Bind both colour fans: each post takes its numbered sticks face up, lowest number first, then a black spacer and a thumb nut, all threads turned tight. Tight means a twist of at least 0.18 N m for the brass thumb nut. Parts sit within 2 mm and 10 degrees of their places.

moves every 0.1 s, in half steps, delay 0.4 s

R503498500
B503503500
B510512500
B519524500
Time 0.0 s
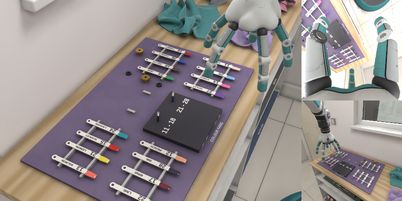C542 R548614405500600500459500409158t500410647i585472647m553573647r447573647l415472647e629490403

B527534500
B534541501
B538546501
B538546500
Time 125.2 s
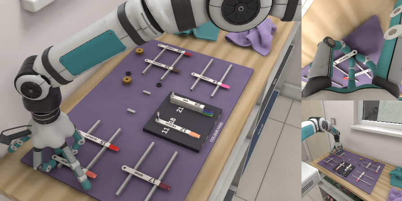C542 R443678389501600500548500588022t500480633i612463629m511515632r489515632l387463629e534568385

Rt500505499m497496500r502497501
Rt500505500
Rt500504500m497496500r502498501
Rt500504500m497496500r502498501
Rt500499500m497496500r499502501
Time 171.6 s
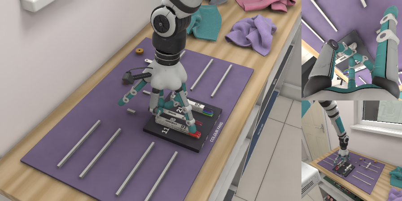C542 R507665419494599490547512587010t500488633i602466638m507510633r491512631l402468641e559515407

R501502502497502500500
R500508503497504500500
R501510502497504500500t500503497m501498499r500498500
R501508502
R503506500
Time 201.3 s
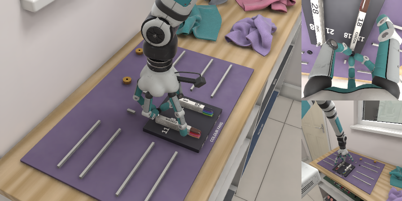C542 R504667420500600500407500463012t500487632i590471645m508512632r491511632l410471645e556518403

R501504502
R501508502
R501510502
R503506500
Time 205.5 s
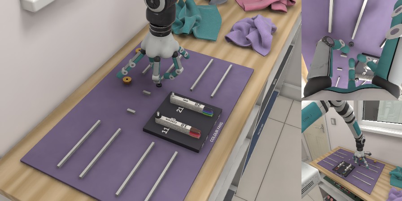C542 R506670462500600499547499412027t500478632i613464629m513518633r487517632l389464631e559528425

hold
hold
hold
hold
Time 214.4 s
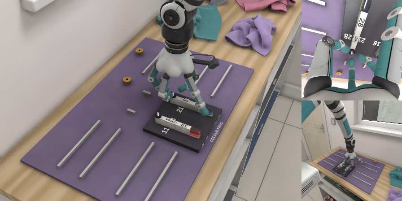C542 R515667440500600500407500463028t500478632i612463630m513518632r487518632l387464629e561518415

hold
hold
Rt500497503i500500499m501502503r499502503l501500501
Rt500483512i494502505m510514512r490514512l507502507
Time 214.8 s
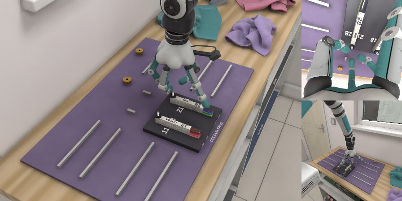C542 R515662440500600500407500462028t500478632i612463630m513518632r487518632l387464629e564514414

Rt500461517i485505511m524534517r476534517l517505513
Rt500447512i479507512m532543512r468543512l524508515
Rt500451503i483506509m528539503r472539503l521507512
R501498502t500468497i489504504m519526497r481526497
hold
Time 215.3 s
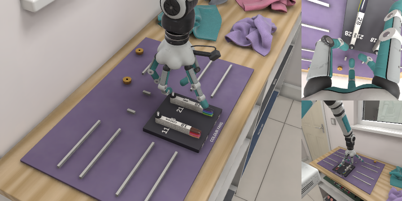C542 R515662440500600500407500462046t500469640i606465635m518525640r482525640l391464632e564514414

hold
hold
R501494502501486502500t500508500i496501500m498498499r501498499l504501500
R498490504501470502500t500512500i493502500m496495500r504495500l507502500
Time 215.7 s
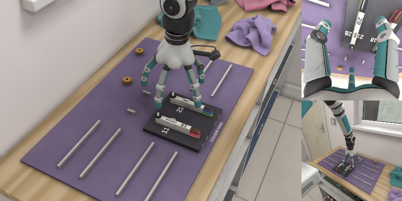C542 R515662440500600500407500462156t500413648i586472646m550569648r450569648l413472646e564514414

R494488505500464500500t500512500i491503500m494492500r505492500l509503500
R489488509500464500500t500508500i490503500m494492500r506492500l510503500
R483490514500464500500t500506500i490503500m494491500r506491500l510503500
R479492519500464500500t500504500i490503500m494491500r506492500l510503500
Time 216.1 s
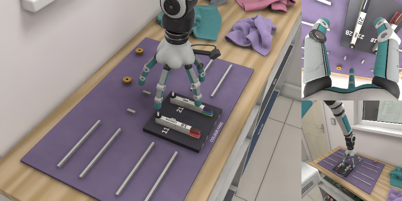C542 R515661441499600500412499453153t500418647i581473647m550569647r449570647l418473647e564513413

R476494522500466500500t500504500i490504500m494491500r506492500l510503500
R470494524500466500500t500505500i489504500m494491500r506492500l510504500
R469496525500464500500t500506500i489504500m494491500r506492500l510504500
R469498525500464500500t500507500i489504500m493491500r506491500l511504500
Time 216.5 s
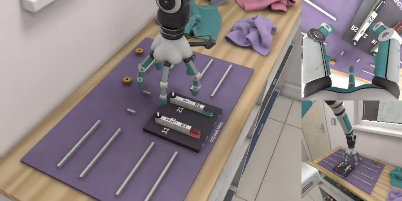C542 R512660443500600500425500434132t500426647i571477647m544560647r456560647l429477647e564514414

R467498526501464502500t500508500i489503500m493491500r507491500l511503500
R467498526501464502500t500508500i489503500m493491500r507491500l511503500
R467498526500464500500t500509500i489503500m493491500r507491500l511503500
R467498526500466500500t500508500i489504500m493491500r507491500l511504500
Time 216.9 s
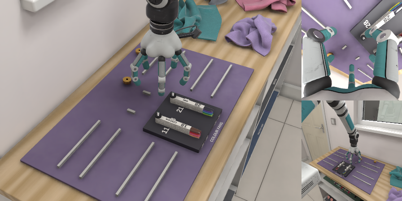C542 R505659448500600500445500416112t500433647i558481647m536549647r463551647l441481647e562517416

R467498526500466500500t500509500i488504500m493490500r507490500l511504500
R467498526500464500500t500510500i488504500m493490500r507490500l512504500
R467500526501464502500t500511500i488504500m493490500r507490500l512504500
R470502527500464503500t500511500i490503500m493491500r507490500l512504500
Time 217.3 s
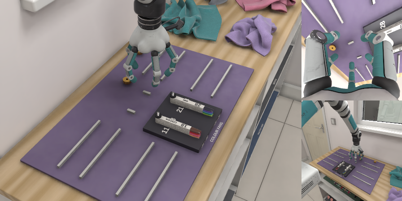C542 R498659453500600500469500405087t500443647i546485647m528539647r471540647l454485647e559522418

R472506525498464501500t500511500i495502500m496495500r504495500l506502500
R472508522500464500500t500511499i496501499m497496499r503495499l505501499
R475514520501466502500t500511499r502497499
R480518516501466502500t500506500i498500500
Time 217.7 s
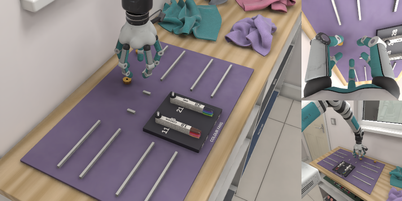C542 R490659459500600500495500400060t500455647i532490647m520528647r479529647l467489647e556527420

R486520511500464500500t500504500i499500500
R489520509500464500500t500501500i496501499m498496499r503496499l504502499
R495520507501464502500t500507497i489504496m493491496r507491496l511504496
R498518504501464502500t500501500i499501500m499499500r501499500l501501500
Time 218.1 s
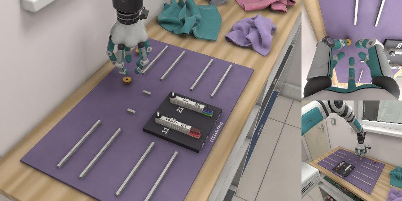C542 R484662463500600500521500402043t500469646i527491646m517523647r483523647l473491646e553535422

R500514500500464500500i504499501m502503501r498503501l497499501
R502512499500464500500i506498502l494498502
R503510500500464500500
R503508500498468501500
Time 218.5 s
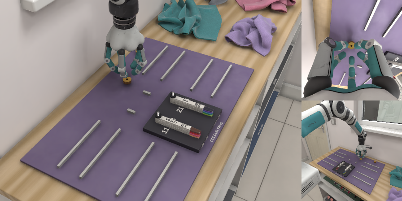C542 R482667465500600500547500412031t500474645i521493645m513518645r487518645l479493645e551541424

R503506500498480501500
R503504500
R502502499
hold
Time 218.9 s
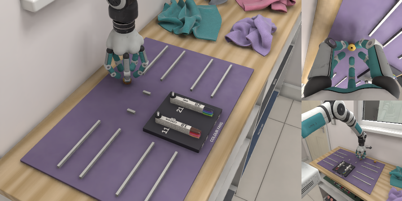C542 R482669465501600500568499427039t500472646i526492646m516522646r484522646l474492646e550543424

hold
hold
hold
hold
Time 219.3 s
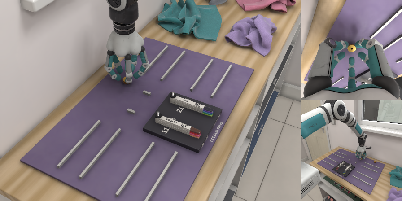C542 R482671465500600499573499431039t500472646i526491646m516522646r484522646l474492646e550544424

hold
R501514502
R501526504
R502528503
R501516502501500502500
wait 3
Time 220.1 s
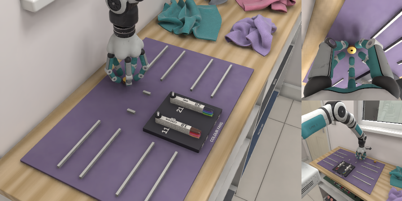C542 R482674465501600499572499431039t500472646i526491646m516522646r484522646l474492646e550547425

Rt500503500i497501500m498498500r502498500l503501500
Rt500505500i496501500m498497500r503496500l504501500
Rm498496500
Rt500505500i496501500m498496500r503496500l504501500
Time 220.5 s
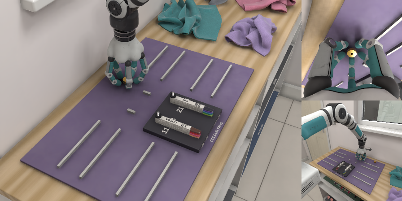C542 R482676465500600500572500431039t500472646i526491646m516522646r484522646l474492646e549548425

Rt500505500i496502500m497496500r503496500l504501500
Rt500505500i496502500m497496500r503496500l504501500
Rt500505500i496502500m497496500r500499500l504502500
Rt500505500i495501500m498498500r499501500l504502500
Rt500501500i499500500r501499500l501500500
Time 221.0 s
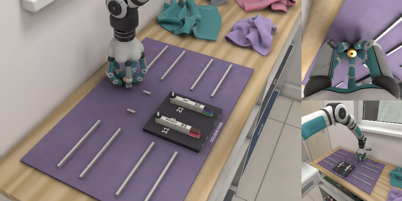C542 R482676465500600500572500431030t500477646i522493646m514519646r487519646l478493646e549548425

Rt500506496i492503495m494492495r507491495l508502495
Rt500512493i484505490m489484489r511484490l517505490
Rt500516490i478507486m486480485r514480486l522507486
R502494499i480507487r513481487l520507487
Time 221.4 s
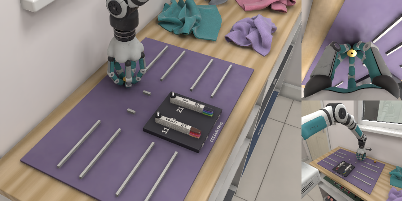C542 R481676466500600500572500431024t500482647i518494647m512517647r487517647l481494647e549548425

R502490499
R503474500
R504454499m488481486
R512438493
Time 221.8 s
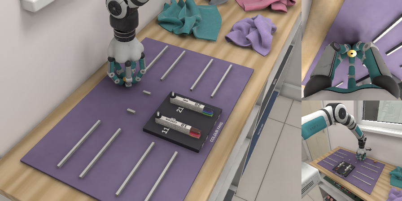C542 R482676465500600500572500431020t500483646i517494646m511515646r489515646l483494646e549548425

R528432480
R548444464
R567464449
R576484442
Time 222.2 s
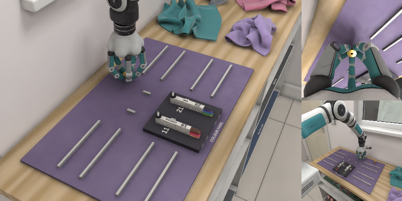C542 R482669465500600500572500431020t500483646i517494646m511515646r489515646l483494646e550544425

R581494441
R579498442
R576498444
R564500452
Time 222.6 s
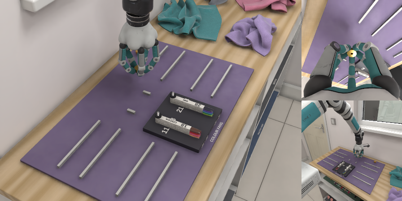C542 R493660457499600500572500431020t500483646i517494646m511515646r489515646l483494646e556528420

R550502463m489480487l519508488
R532504477
R518506488
R509506495
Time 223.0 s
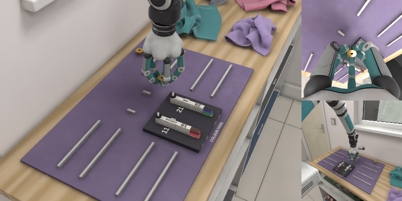C542 R509660445500600500572500431020t500483646i517494646m511515646r489515646l483494645e562516415

R504504499
hold
hold
Ri481509488m488480486r511481487
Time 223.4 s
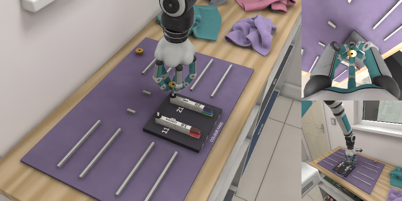C542 R515661440500600500572500431020t500483646i517494646m511515646r490516646l483494646e564513413

R503500500
R501506502
R501510502
R501508502
R501506502
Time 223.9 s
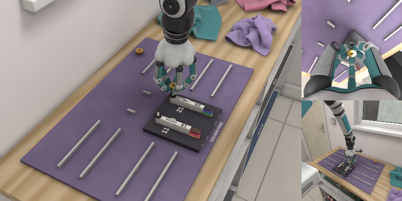C542 R515661440500600500572500431020t500483646i517494646m511515646r490516646l483494646e564513413

R503506500
R503506500
hold
hold
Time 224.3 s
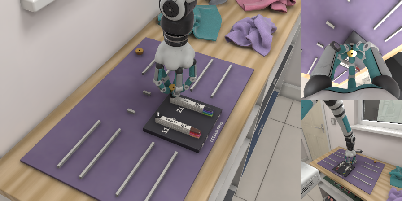C542 R515663440500600500572500431020t500483646i517494646m511515646r489515646l483494646e563515414

hold
hold
R503502500
R503504500500502500500
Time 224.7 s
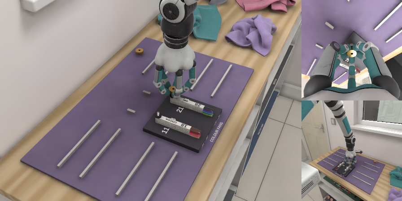C542 R515665440500600500572500431020t500483646i517494646m511515646r489516646l483494646e562516414

R501504502500516500500
R501500502500534500500
R503498500500564500500
R503498500500592500500
R503500500500604500500
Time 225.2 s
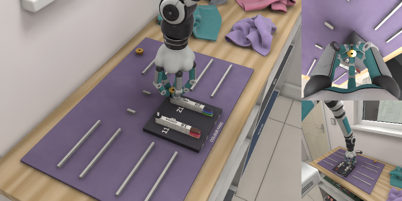C542 R515666440500600500571500430020t500483646i517494646m511515646r489516646l483494646e562516415

R503500500500606500500t500514492r511480487l519506488
R503498500500608500500
R503498500500608500500
R503500500502608499500
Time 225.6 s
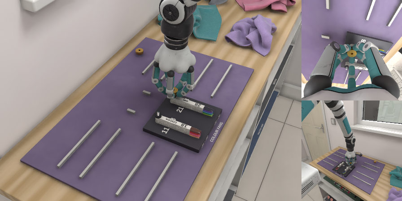C542 R515666440500600499526499404020t500483646i517494646m511515646r489516646l483494646e562516415

R503498500502608499500
R503498500500606500500
R503500500501606502500
R503498500500608500500
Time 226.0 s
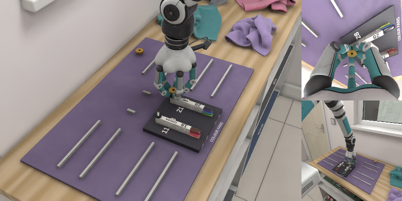C542 R515666440500600499450499413020t500483646i517494646m511515646r489515646l483494646e562516415

R503498500500608500500
R503500500500608500500
R502498499500608500500
R502498499500608500500
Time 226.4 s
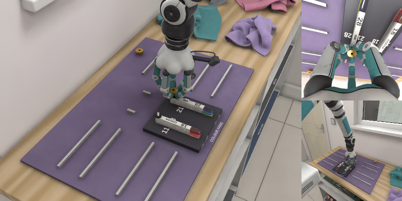C542 R515666440500600500403500474020t500483646i517494646m511515646r489515646l483494645e562516414

R502500499500606500500t501514492i482510488m488479486
R502500499500606500500
R502498499500608500500
R500498500500608500500
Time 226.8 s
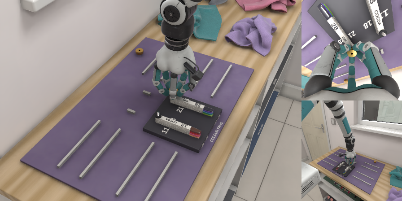C542 R515666440500600500414500551020t500483646i517494646m511515646r489515646l483494645e562516414

R501498502500608500500
R501498502500606500500
R500500500500606500500
R500500500501608502500
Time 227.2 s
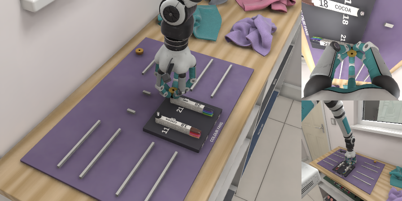C542 R515666440500600500475500597020t500483646i517495646m511515646r489515646l483494645e562516414

R501498502501608502500
R501498502500606500500
R501498502500606500500
R501498502500608500500
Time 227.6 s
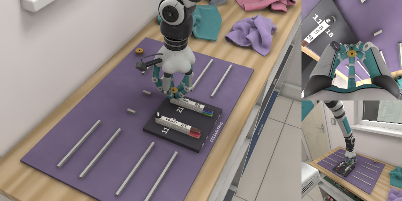C542 R515666440501600500551500586020t500483646i517495646m511515646r489515646l483494645e562516414

R501498502500608500500
R501500502501588502500t501514492i481509488m489479486l518508489
R501498502501546502500
hold
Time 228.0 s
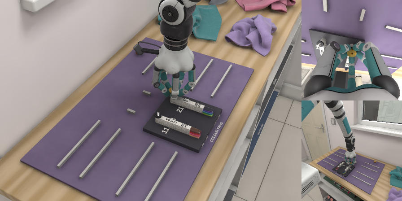C542 R515666440501600500597499525020t500483646i517495646m511515646r489515646l483494645e562516414

hold
Rt501512494i485507491m491483489r509484490l515506491
Rt500504498i494503497m496493496r504494497l506502497
Rt500499500i501500500m501500500r500500501l499500500
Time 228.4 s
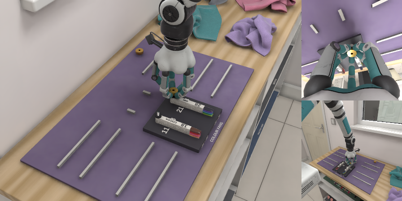C542 R515666440500600500597500475020t500483646i517495646m511515646r489515646l483494646e562516414

R501500502500498500500r499500500
R503500500500486500500t500499500m501500500r499500500
R504500499500466500500i501500500r500500499l500500499
R504500499500434500500t500497500i502499500m501501500r499502499l498499500
R503500500498408501500t500494499i506498500m503504499r497505499l494499500
R503498500498396501500t500493499l494499500
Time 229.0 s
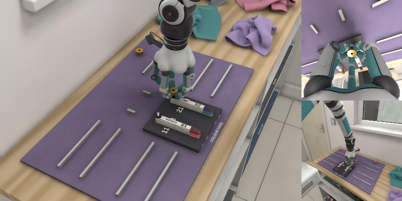C542 R515666440501600500597500477024t500481646i518494646m512517647r488517647l481494646e562516414

R503498500500394500500t500496500m502504500r498503500l496499500
R503498500500392500500
R502498499500392500500t500500501l500500501
R501498502500394500500
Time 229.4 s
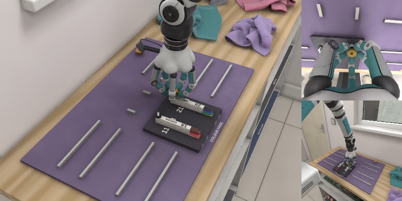C542 R515666440500600500596500529030t500477646i522493646m514518646r486519646l478493646e562516414

R503500500500394500500
R503500500500394500500
R503498500500392500500
R501498502500392500500
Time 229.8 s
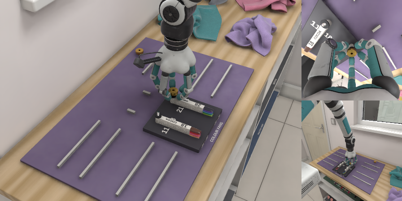C542 R515666440500600500547500588036t500474646i525492646m515521646r485521646l475492646e562516414

R501498502498394501500
R503498500500394500500
R503498500500392500500
R502500499500392500500
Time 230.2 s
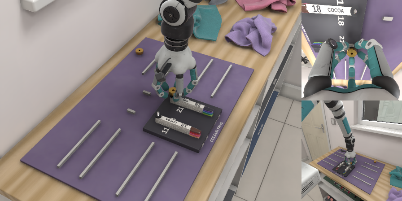C542 R515666440500600501470499596036t500474647i525492646m515521646r485521646l475492647e562516414

R500500500500394500500
R502498499500394500500
R503498500500394500500
R503498500500392500500
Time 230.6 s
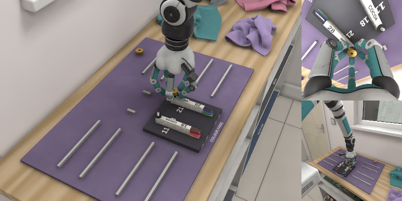C542 R515666440500600500411500546036t500474647i525492646m515521646r485521646l475492647e562516414

R501498502500392500500
R501498502500394500500
R503500500500394500500
R503500500500392500500
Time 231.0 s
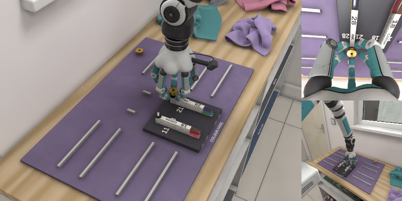C542 R515666440500600500404500470036t500474647i525492646m515521646r485521646l475492647e562516414

R502498499500392500500
R502498499500394500500
R503498500500394500500
R501498502500392500500
